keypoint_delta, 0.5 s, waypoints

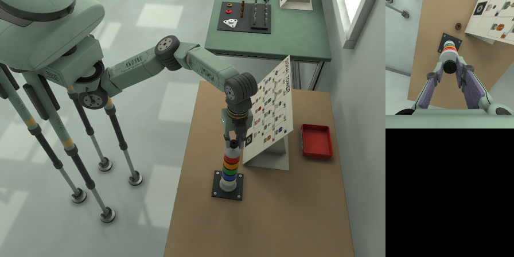R 117 847 618, 1 100 0, 98 -1 20, 28. Base. Camera 1147, -2 78 62, 100 2 0

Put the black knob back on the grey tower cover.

R499510500505499502494499499 B499500500
